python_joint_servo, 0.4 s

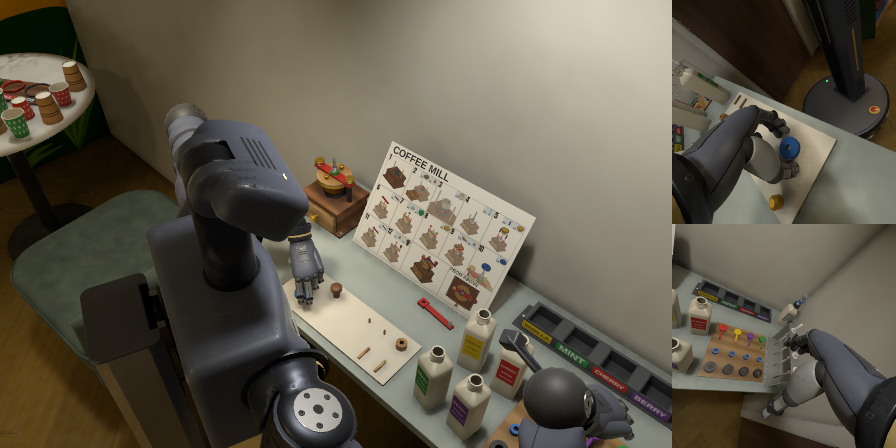R joints 72 84 -53 131 -105 80 -134, 441 -329 1140, 0 0 -100, 100 0 0, 96, tips 15 -12 123, 21 106 124, 4 106 125, -13 107 122, -28 104 102. L joints 53 88 -100 115 116 -43 -100, 255 329 824, 0 0 -100, 16 99 0, 48, tips 15 -15 125, 24 -78 125, 6 -79 125, -10 -41 66, -21 -39 59. Torso joints 751. Base. Camera -23 -544 1939, 28 66 -70, 91 -41 -1
right.servo_j([1.263, 1.466, -0.930, 2.283, -1.841, 1.396, -2.331])
right.gripper.move(0.096)
right.move_thumb(0.015, -0.012, 0.123)
right.move_index(0.021, 0.106, 0.124)
right.move_middle(0.004, 0.106, 0.125)
right.move_ring(-0.013, 0.107, 0.122)
right.move_little(-0.028, 0.104, 0.102)
left.servo_j([0.920, 1.531, -1.746, 2.005, 2.028, -0.743, -1.744])
left.gripper.move(0.048)
left.move_thumb(0.015, -0.015, 0.125)
left.move_index(0.024, -0.078, 0.125)
left.move_middle(0.006, -0.079, 0.125)
left.move_ring(-0.010, -0.041, 0.066)
left.move_little(-0.021, -0.039, 0.059)
torso.move(0.751)
base.move(0.000, 0.000, 0.000)

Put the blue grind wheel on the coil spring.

left.servo_j([0.917, 1.528, -1.747, 2.001, 2.029, -0.739, -1.749])
left.gripper.move(0.040)
left.move_thumb(0.015, -0.020, 0.125)
left.move_index(0.024, -0.074, 0.125)
left.move_middle(0.006, -0.074, 0.125)
left.move_ring(-0.010, -0.041, 0.065)
